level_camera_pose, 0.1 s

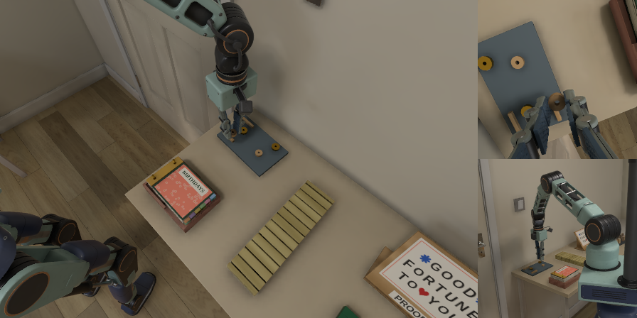R -8 562 432, 0 100 0, -81 0 -59, 20. Base. Camera 676, 1 86 52, 100 -2 0
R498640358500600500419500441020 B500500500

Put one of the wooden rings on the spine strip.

R487638351499600500430499429013
